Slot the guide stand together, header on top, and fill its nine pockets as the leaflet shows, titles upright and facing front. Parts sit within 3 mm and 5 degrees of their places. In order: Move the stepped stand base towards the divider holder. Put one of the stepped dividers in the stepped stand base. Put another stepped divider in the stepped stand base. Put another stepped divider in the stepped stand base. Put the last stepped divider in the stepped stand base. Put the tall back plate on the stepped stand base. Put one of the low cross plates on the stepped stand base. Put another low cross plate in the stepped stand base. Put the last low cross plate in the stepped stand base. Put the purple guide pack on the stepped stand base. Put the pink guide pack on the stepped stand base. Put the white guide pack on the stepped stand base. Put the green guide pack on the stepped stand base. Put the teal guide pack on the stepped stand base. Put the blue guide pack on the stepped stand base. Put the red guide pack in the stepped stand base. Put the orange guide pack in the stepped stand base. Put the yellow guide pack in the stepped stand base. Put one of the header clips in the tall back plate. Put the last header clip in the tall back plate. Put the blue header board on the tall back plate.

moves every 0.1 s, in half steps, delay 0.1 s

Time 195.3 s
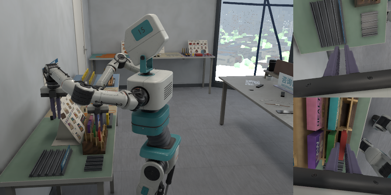C518 R421685643500600500600500508015e451581701 L376639586500600501600500508014e426588532

R500506500
hold
hold
hold
R500500500500500500510
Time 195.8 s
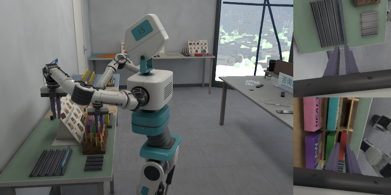C518 R421687643500600500600500508015e451581701 L376638586500600501600500508014e426588532

R500500500500500500504
hold
hold
R500486500
R500466500
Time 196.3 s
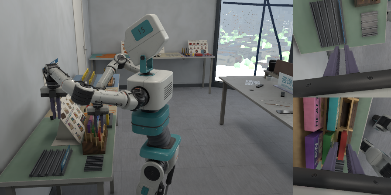C518 R421687643500600500600500508019e451581701 L376638586500600501600500508014e426588532

R501438502
R502412503
R501396512
R504396524
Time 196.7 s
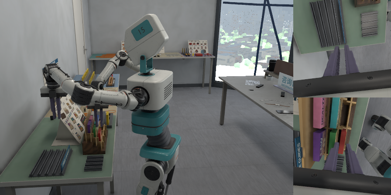C518 R421674643500600500600500508019e454575704 L376639586500600501600500508014e426588532

R507404542e540454541
R510414561
R514428577
R516444591
